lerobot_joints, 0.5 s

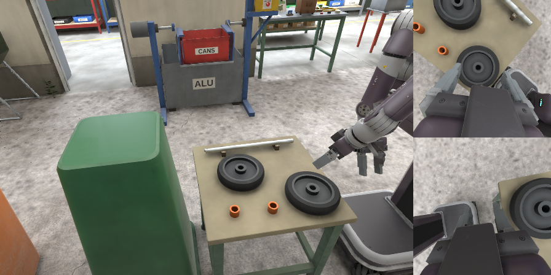R joints -32 35 19 113 -83 -25 28, 347 102 124, 0 50 -87, 100 0 0, 49. L joints -2 40 0 106 -126 -29 76, 524 83 199, 23 -41 -88, -86 -50 0, 94. Torso joints 574. Base. Camera 1003 676 769, -10 -80 -59, -99 14 -3
{"right_j1.pos": -31.8, "right_j2.pos": 35.0, "right_j3.pos": 18.6, "right_j4.pos": 112.7, "right_j5.pos": -83.0, "right_j6.pos": -25.5, "right_j7.pos": 27.8, "right_grip.pos": 52, "left_j1.pos": -2.4, "left_j2.pos": 39.7, "left_j3.pos": -0.4, "left_j4.pos": 106.3, "left_j5.pos": -126.3, "left_j6.pos": -29.4, "left_j7.pos": 76.1, "left_grip.pos": 100, "t1.pos": 574.0, "forward.pos": 0.0, "left.pos": 0.0, "turn_left.pos": 0.0}

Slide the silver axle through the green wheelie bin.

{"right_j1.pos": -31.7, "right_j2.pos": 35.1, "right_j3.pos": 18.6, "right_j4.pos": 112.7, "right_j5.pos": -83.0, "right_j6.pos": -25.5, "right_j7.pos": 27.8, "right_grip.pos": 52, "left_j1.pos": -2.5, "left_j2.pos": 39.6, "left_j3.pos": -0.3, "left_j4.pos": 106.3, "left_j5.pos": -126.3, "left_j6.pos": -29.3, "left_j7.pos": 76.1, "left_grip.pos": 100, "t1.pos": 574.0, "forward.pos": 7.0, "left.pos": -76.4, "turn_left.pos": 6.8}
